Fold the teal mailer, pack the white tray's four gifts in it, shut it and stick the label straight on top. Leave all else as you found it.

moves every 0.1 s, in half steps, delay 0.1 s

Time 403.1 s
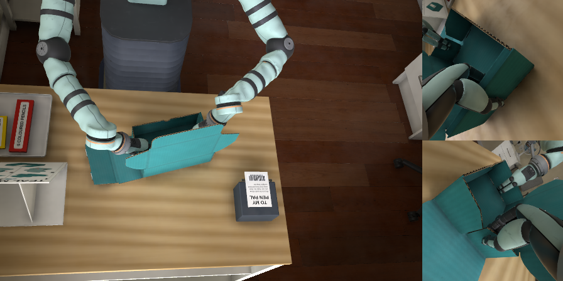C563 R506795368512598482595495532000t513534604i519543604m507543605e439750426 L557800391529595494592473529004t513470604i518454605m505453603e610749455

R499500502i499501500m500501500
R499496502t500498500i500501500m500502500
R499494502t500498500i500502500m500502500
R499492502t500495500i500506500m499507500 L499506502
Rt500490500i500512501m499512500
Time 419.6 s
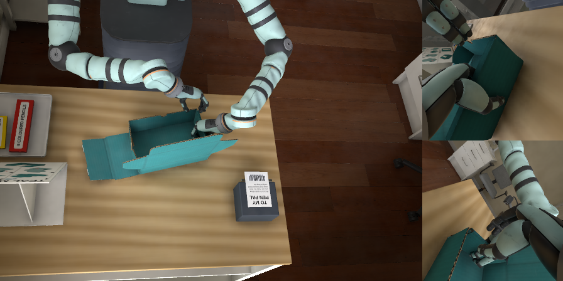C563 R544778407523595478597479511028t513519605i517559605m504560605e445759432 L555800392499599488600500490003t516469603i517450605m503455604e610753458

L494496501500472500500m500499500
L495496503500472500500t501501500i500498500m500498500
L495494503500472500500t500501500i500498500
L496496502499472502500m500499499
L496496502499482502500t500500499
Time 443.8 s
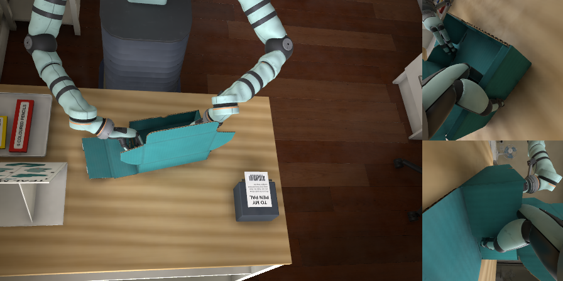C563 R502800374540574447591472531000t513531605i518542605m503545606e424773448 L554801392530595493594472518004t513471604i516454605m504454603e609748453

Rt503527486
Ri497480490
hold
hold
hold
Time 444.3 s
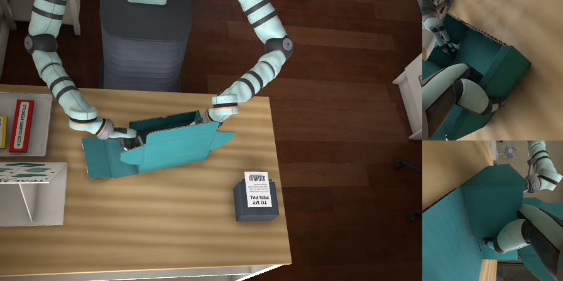C563 R502801374540575447591473531000t512533604i518541605m502544604e424773448 L554801392530595493594472518004t513471604i516454605m504454603e609748453

hold
Lt500481492i501511495
Lt499484494i501508497m500505498
Lt499487495i501506497m500504498
Lt498488496i500505498m500503498
Lt498489497m500503499
Lt498490497i500505499m500502499
Lt499491497
hold
Lt499493498i500504499m500501500
Lt499494499
Lm500500501
Lt499495499i500504499
hold
Lt499496499i500503499
hold
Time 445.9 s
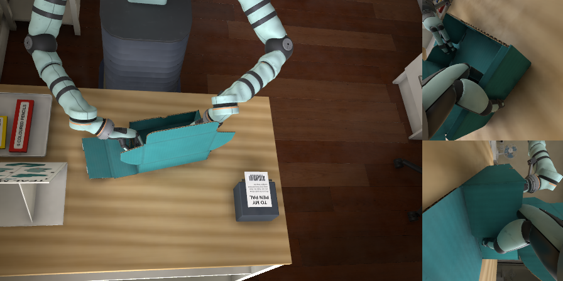C563 R502801374540575447591473531000t512532604i518541605m502544604e424773448 L554801392530595493594471518007t512472604i518452605m504453604e609748453

hold
Lt499497499m501500500
Lm500499500
Lt500498499i500503499
Rt505527486i497480489m502492496
Lm500499501
hold
Lt500498500
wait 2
L502500501502496507500t501497500
L502494501501492514500
L504488501499494520500
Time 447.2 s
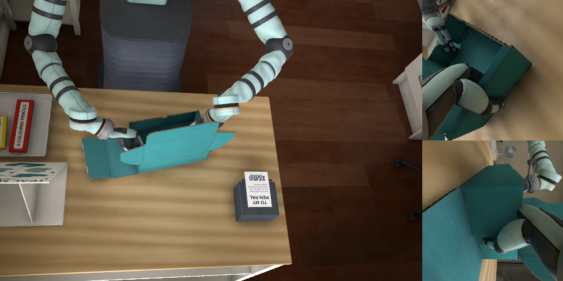C563 R502801374540575447591473531000t512533604i518541605m503544605e424773448 L554801392527596494595475520008t512473604i518452605m503451604e609749454

L506482502495498525500e516516528
L504478501492498525500i499504499
L504474501495500522500m500501500
L504472501496500517500
L503472503496500515500t500498499
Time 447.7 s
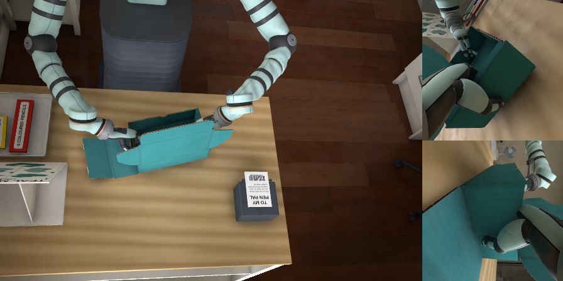C563 R502801374541574447591472531000t513533604i518541605m503544604e423773448 L554795392506599490597496523007t513471604i518452606m503451605e613751460

L502472501498500512500
L502476501500500510500
hold
Rm501494497 Lt500498500
L499496502
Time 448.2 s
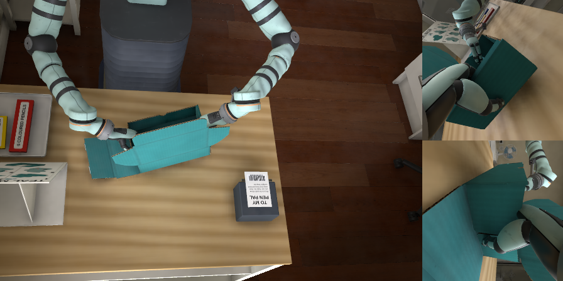C563 R502801374541574447591472531000t513532604i518541605m503544604e423773448 L555791393498599489597504523007t513471604i518452606m503451605e615750463

hold
L502496501499500502500t500495498i500505498m500502499
L502498501498500506500t501485495i499511496m500505498
L502498501497500510500t503476489i499518492m501509496
L503496503497500513500t504472486i499521490m501510495
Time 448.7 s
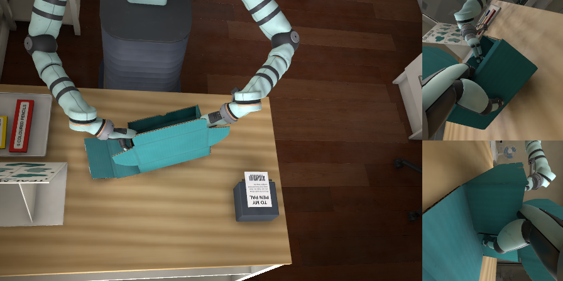C563 R502801374541574447591472531000t513532604i518541605m504544604e424773448 L555790393495599488597508523004t513470604i517453605m503452605e616751463

L503496503497500513500
L502494501496500515500m500508496
L502494501497500516500
L502492501497502513500i500518491
hold
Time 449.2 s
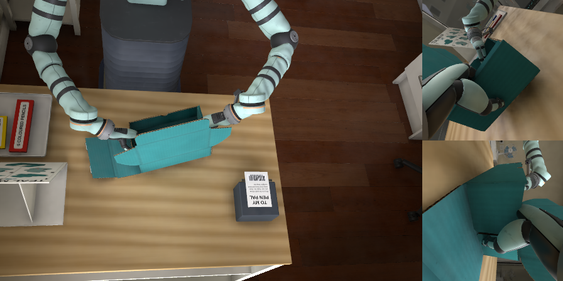C563 R502801374540574447591473531000t513532604i518541605m504544605e424773448 L555791392487598486596516523004t513472604i517455605m504455604e616754466

hold
L497500503
L497512503
L496518502
R497506500498498499500 L496520502
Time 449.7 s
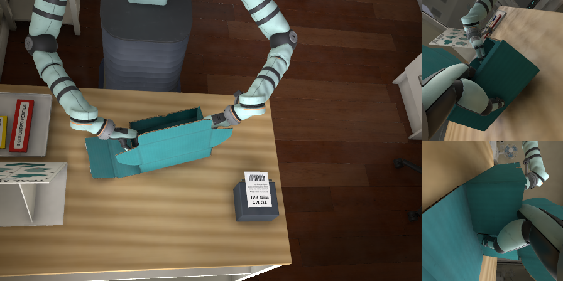C563 R503801374540574446591473530000t513532604i518541605m504544605e424773448 L555793393486598485596517523004t513471604i516455605m504455604e616755467

L496520502
L494520501
L493518502
R499506502 L494514501t504470485i500517491m500506497
L494508501
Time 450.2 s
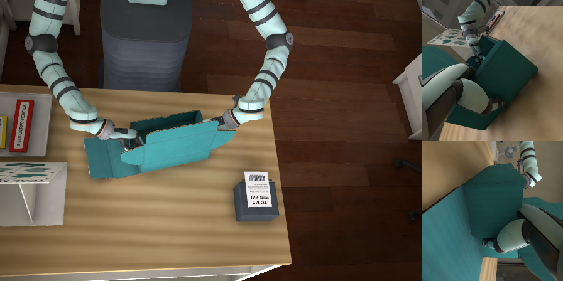C563 R502801374540575447591473531000t512533604i518541605m504544605e424773448 L555799393483597485595520522003t513471604i516455605m504454604e614758468

hold
L494500501
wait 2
Lt503474487i499515492m500505497
Lt502481492i500511495m500503498
Rt506527486 Lt501485494i499507497m500501499
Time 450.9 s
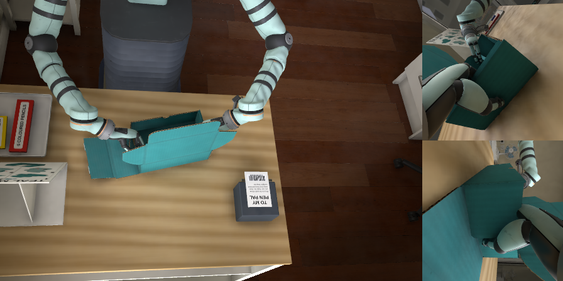C563 R502801374540575447591473531000t512533604i518541605m504544605e424773448 L555800393483597485595520522003t513471604i518455605m503454604e613759469

Lt500488496i498505498
Lt500491497i499503499m500500501
Lt499492498
Lt499493498i499502499m500499500
Lt499494499i499502500
Lt500492498i500503499m500501499
Lt500489496i500505498m500502499
hold
hold
Lt500490497
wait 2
L497498500
Rt507527486 L499498502500498500500
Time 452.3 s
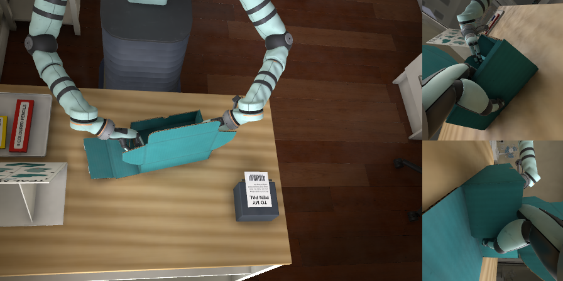C563 R502801374540575447591473531000t512533604i518541605m504544605e424773448 L555800393483597485595520522005t513472604i518454605m503453604e613759469

L499502502502498494500
L497504500503500487500
L494506501504500483500
L494508501504500480500
L496508499505500478500
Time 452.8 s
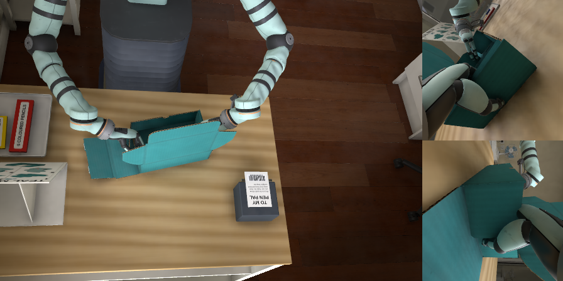C563 R502801374540575447591473531000t513532604i518541605m504544605e424773448 L555801393493599487597510524005t512471604i518453605m503453604e613757467

L494510501506500477500
L494508501506500477500
L496506499507500479500
L496506499503500487500
hold
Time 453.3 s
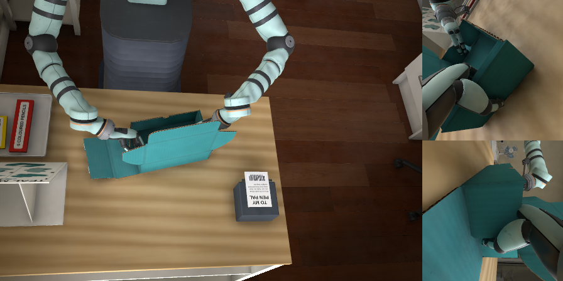C563 R502801374540575447591473531000t513532604i518541605m504544605e424773448 L555802393512599492597490524005t512471604i518453605m503453604e612753460

hold
L497506503488502495500
L498506506475504495500
L498504506470504496500
L498504506468504495500
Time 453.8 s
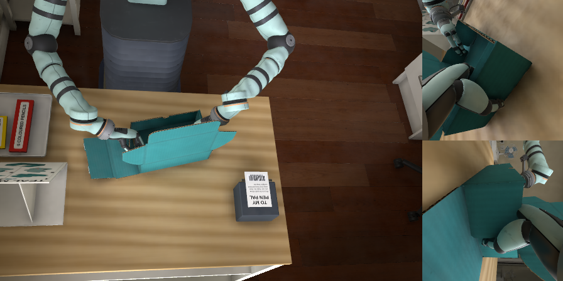C563 R502801374540575447591473531000t513532604i518541605m504544605e424773448 L555802393515597479597490524005t512471604i518454605m503453604e613754463

L498506506468502495500t502490497
L499504504470502496500
L497502503481502498500
L499504502
hold
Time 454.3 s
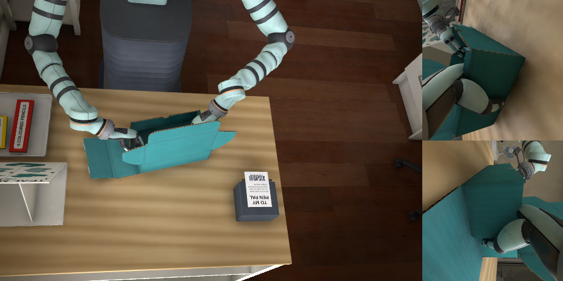C563 R502801374540575447591473531000t513532604i518541605m504544605e424773448 L555802393517589458597492524005t513472604i518454605m503454604e615759471

hold
L500504503487502500500
L499504504479502501500t502489496i499504499
Rt508528486 L501506506476502501500
L501508506476502501500
L502510507483504502500t499489497i500506498
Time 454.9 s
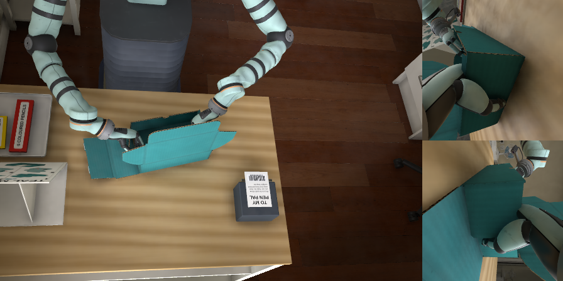C563 R502801374540575447591473531000t513533604i518541605m504545605e424773448 L555801393517584449597495525006t515473604i517455605m503454604e615762476

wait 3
L503512505t499484495i499507497m500502500
Lt499483494m500502499
hold
hold
L503512505489504501500
hold
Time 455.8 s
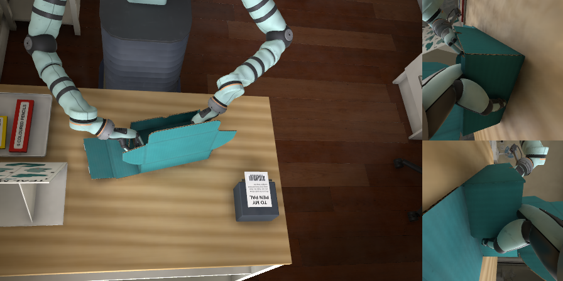C563 R502801374540575447591473531000t513533604i518541605m504545605e424773448 L555801393518583447597496526004t515473605i517456604m504456603e616762476

hold
Lt500479492i499510495m501502499
Lt500478492i499511495
Lt500478491m500503499
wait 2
L502510504t500489497i500506498m500501500
L502508504t500501500i500501500m501500500
L502506504i500499500m500499500
Lt500501500i500498500m500498500
L505506504t500501500i500498500m500497500
Li500499499
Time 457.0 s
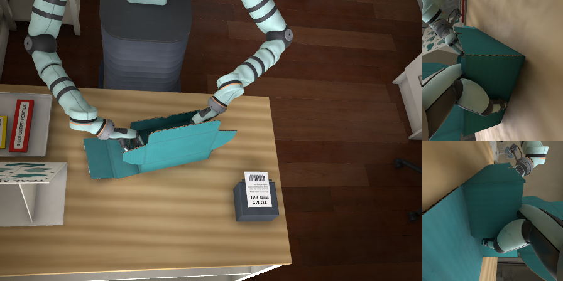C563 R502801374540575447591473531000t513533604i518541605m504545605e424773448 L554801393517583446597497525009t515476605i517454605m504455604e616762477

Lt500500499
hold
Li500502499
hold
Lt497495500i501498500m500499501
Li501498501m500502502
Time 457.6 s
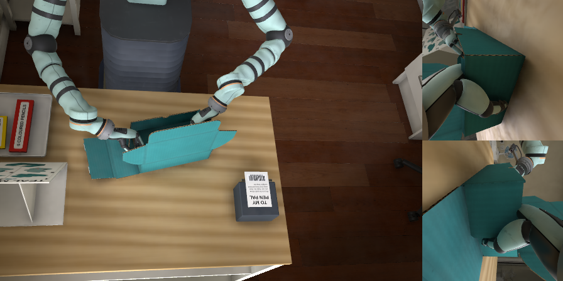C563 R502801374540575447591473531000t513533604i518541605m504545605e424773448 L554801393517582445597497525012t515477604i517452604m504452604e616762477

Lt498500500i501498501
Lt499496499i500502500m500500499
Lt500490497i500505498m500501498
Lt501486496i499507497m500502497
Lt501488497
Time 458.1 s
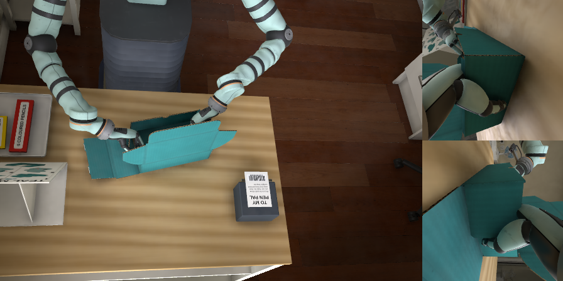C563 R502801374540575447591473531000t513533604i518541605m504545605e424773448 L554801393517582445597497525011t514475605i518450605m504452605e616762477

Lt501488497i500505499m500503499
Li500503499m500501500
hold
Rt509528485 Li500502499
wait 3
L503512503
L503516503i500501500m500501500
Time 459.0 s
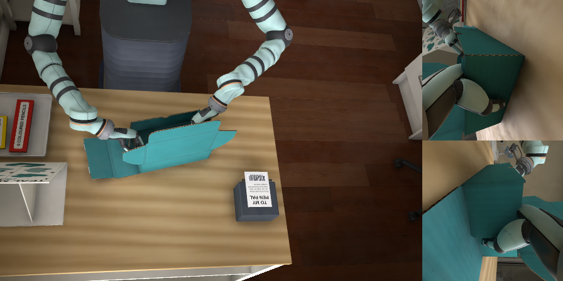C563 R502801374540575447591473531000t513533604i518541605m504545605e424773448 L555801393518582446597496526007t514473605i518454604m504454603e616762477

L503518503t500489496i500503499
L503522503t500489497
L503524503
L503528503
L504528501
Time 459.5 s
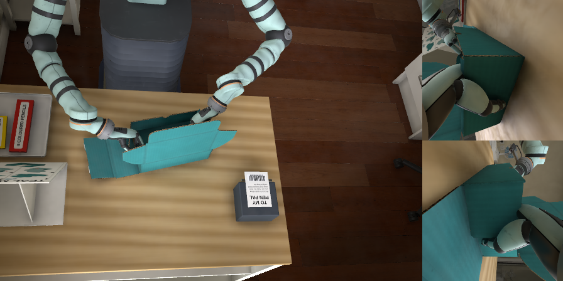C563 R502801374540574447591473531000t513533604i518541605m504545605e424773448 L554801393518583446597496526007t513474605i518454604m504454604e615762477

L504530501
L506530499
hold
hold
L506520499t501494499i500501500
L504512498t501500500i500500501
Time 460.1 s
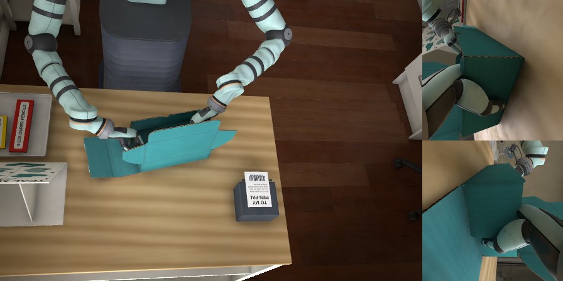C563 R502801374540574447591473531000t513533604i518541605m504545605e424773448 L554801394517583448597496526007t511475605i518455604m504455604e615762477

L504506498t500501500i500499500m500499500
L504500498t500501500m500498500
L503496500
L503492500
L503492500
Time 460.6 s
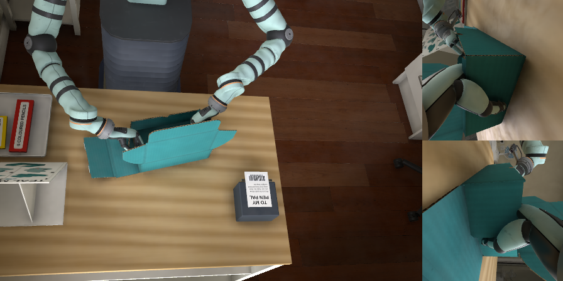C563 R502801374540575447591473531000t514533604i518541605m504545605e423773448 L554800393517582445597497525012t512477605i518452604m504453604e616762477

L502492501
Li500502499
Lt500499500
hold
Li500503499
hold
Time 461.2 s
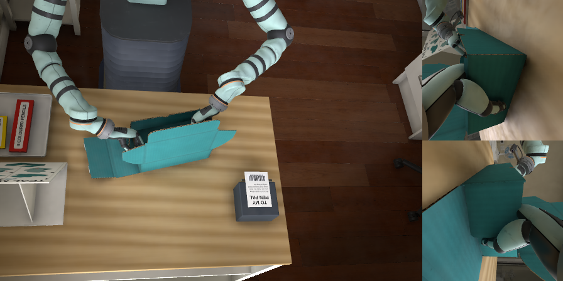C563 R502801374540574447591473531000t514533604i518541605m504545605e423773448 L555799393516581443597498524011t512476605i518452604m504452604e616761478

hold
hold
Lt499503500i499499499m500497500
L498500499
L496500499i499499499
L496498499i500500499
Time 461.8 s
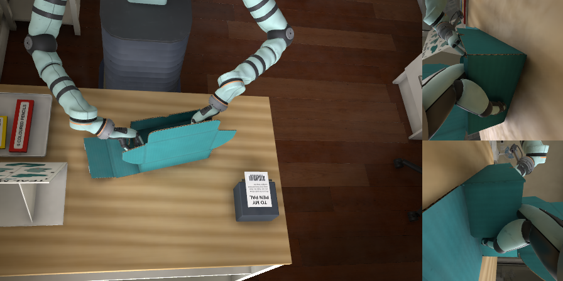C563 R502801374540574447591473531000t514533604i518541605m504545605e423773448 L555799393516581443597498524015t511478605i518451604m504450604e616762478

Li500500499
L497498500
hold
Li500501500
hold
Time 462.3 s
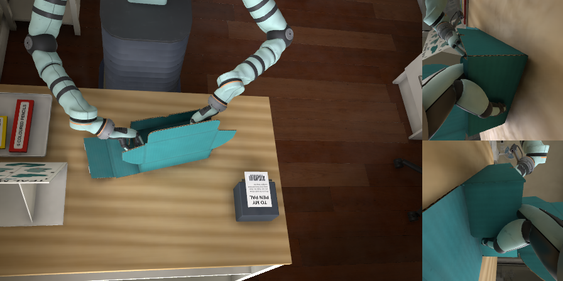C563 R502801374540574447591473531000t514533604i518541605m504545605e423773448 L554799393516581443597498524017t511479605i518449603m504449604e616762477

hold
Li500501500
L500500500i501501501
hold
Rt508527486 L501500498i500502500
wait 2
L500504500
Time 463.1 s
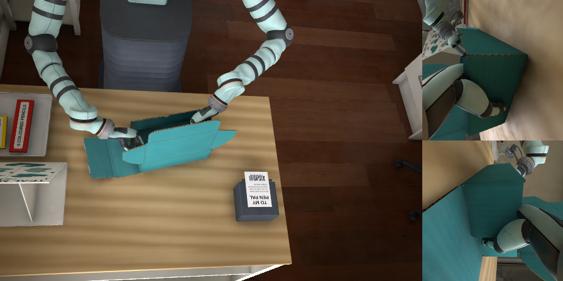C563 R502801374540574447591473531000t514533604i518541605m504545605e423773448 L554799393516581443597498524017t511479605i518449604m504449604e616762477

L500510500e493512505
L500510500
L500512500
L500512500
L502512501t501499499
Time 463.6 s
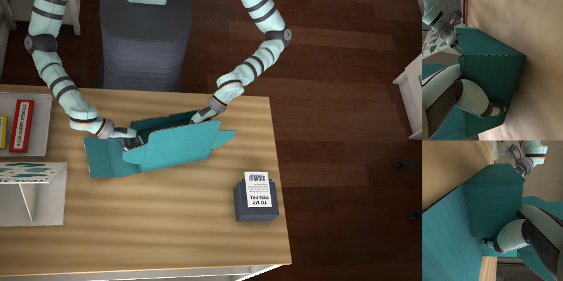C563 R502801374540574447591473531000t514533604i518541605m504545605e424773448 L554801393516581444597498524017t511480605i518450604m504449604e615763478

hold
L503510500
hold
hold
Lt501499500i500496501m500502501
L506508499
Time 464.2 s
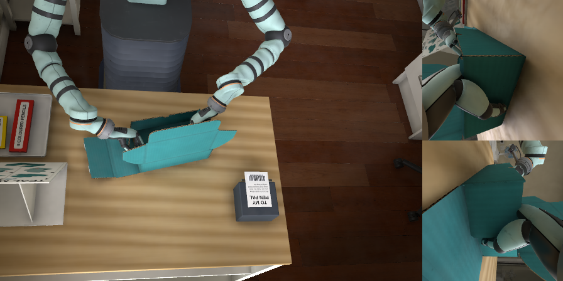C563 R502801374540574447591473531000t514533604i518541605m504545605e424773448 L554801393516582445597497524017t511480604i518450604m504449604e615763477

L507508501m500503501
L507508501t501495499i500501500m500499500
L507508501t502487497i499506498m500502498
L509508502t502480494i499511496m500505497
Lt502480493i499511496m500507497
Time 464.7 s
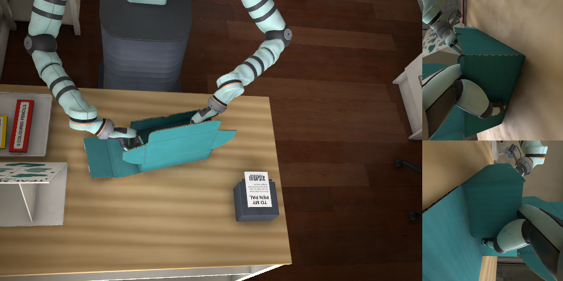C563 R502801374540574447591473531000t513533604i518541605m504545605e424773448 L554801393517582445597497525015t513477604i518448605m504450605e615763478

hold
Lt502481493m500503499
Li500504499m500502500
Lt501480493m500502500
hold
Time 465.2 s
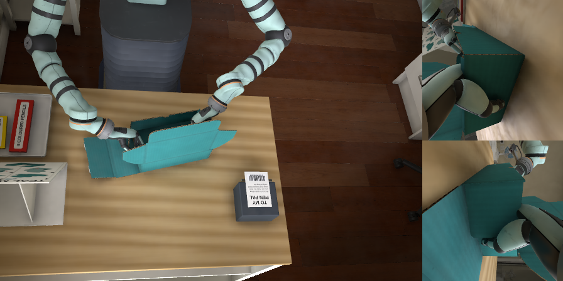C563 R502801374540574447591473531000t513533604i518541605m504545605e424773448 L555801393519582445596495526004t513473604i517455603m504455603e615763478

Li500504499
hold
L504510501t502477490i500507497m500504498
Lt504466481i500515492m501508496
L507508501t504465480
L509508502t505463479i500517492m500510496
Li500517491
L509508502t504464479
Lm503510494
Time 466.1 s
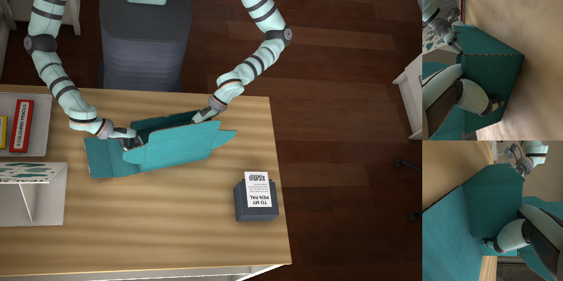C563 R502801374540574447591473531000t513533604i518541605m504545605e424773448 L555801393519582446596495526003t513471603i517455603m501456604e616763478

Lt505465479i499519489
hold
hold
L506514502
L506518502
L507522504
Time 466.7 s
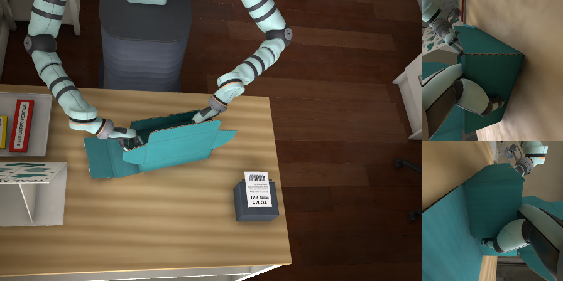C563 R502801374540574447591473531000t513533604i518541605m504545605e424773448 L555801393518582445596496526003t513471604i517456603m504456604e616763478

L509526502
L509528502
L509528502
hold
L509528502
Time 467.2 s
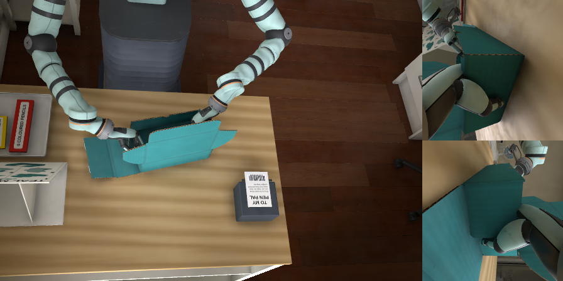C563 R502801374540574447591473531000t513533604i518541605m504545605e424773447 L555801393518582446596496526003t512471604i517456603m504456604e616762478

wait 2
L507520501t502480492i500510495m500505497
L504514501t501500500i500501500m500501500
L503506500t500501500i500499500m500499500
L503500500t500501500i500498500m500498500
L500496500t500501500i500498500m500498500
L498494499t500501499i500498500m500497500
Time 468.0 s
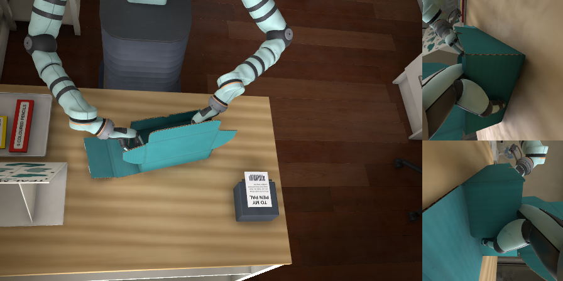C563 R502801374540575447591473531000t513533604i518541605m504545605e424773448 L555800393517582445597496525008t513475604i516453604m503454604e616762477

L497494500t500503499i500497500m500496500
L497496500i500497500
L497498500
L497498500i500500499
Rt507527486i497481489m500492495 Lt500499501i501496501m500498501
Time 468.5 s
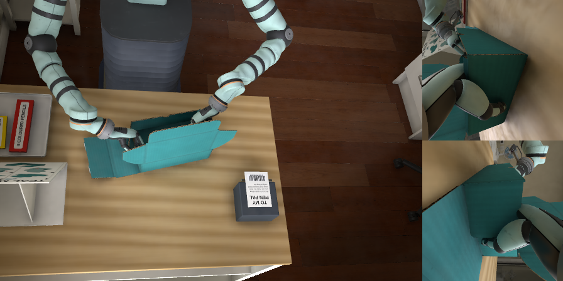C563 R502801374540574447591473531000t514533604i518541605m504545605e423773448 L554799393516581443597497524016t513478603i516448604m503449604e616762478

Lt501492499i501502500m500501500
Lt502483496i501508498m500504499
Lt502480494i500513496m500506498
Lt501484495i500508497m500504498
Lt501488497i500503500m500502500
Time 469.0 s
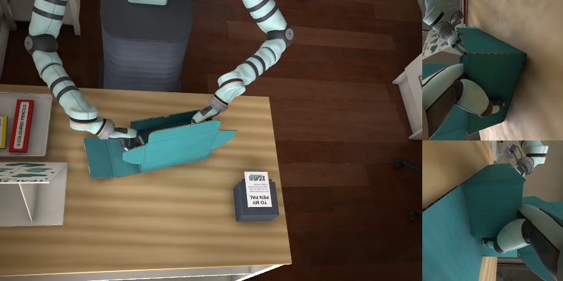C563 R502801374540575447591473531000t514533604i518541605m504545604e423773448 L555800393516581443597498524006t513472603i518454603m503453603e616762478

Lt500493498i500499501m500500501
Lt500496499i500497501m500498501
Lt500497499i500497501m500498501
Lt500498500i500497501m500498501
Lt500499500
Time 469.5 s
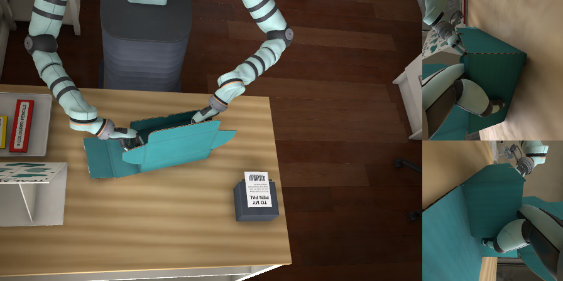C563 R502801374540575447591473531000t514533604i518541605m504545604e423773448 L555799393516581443597497524010t513474604i518450604m503452604e616762478

Lt500499500i500499500
Lt500499500i500499500m500499500
L500502500
L500508500i500499500
L500514500t500499499
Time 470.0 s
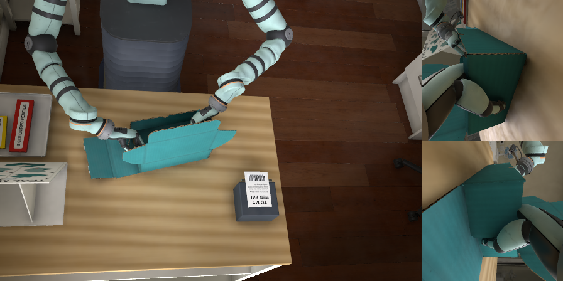C563 R502801374540575447591473531000t514533604i518541605m504545605e423773448 L554800393516581443597498524014t513476605i518448605m503450605e616762478

L502516501
L502518501t501499500
L503520500
Lt501498500
hold
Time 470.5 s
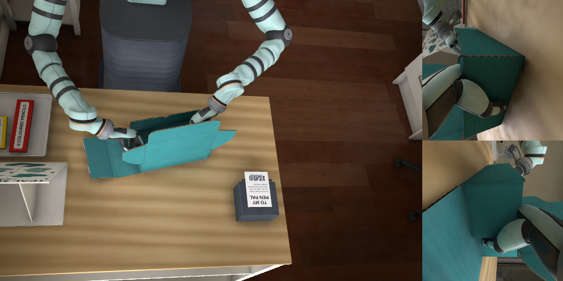C563 R502801374541574447591473531000t513533604i518541605m504545605e424773448 L554801393516582445597498524016t512478605i518447605m503450605e615763477

L506516499
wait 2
L508516499t501493499i500503500m500502500
Lt501485496i500508498m500505499
L508514499t502477492i499513495m500507497
Lt502480493i499511496
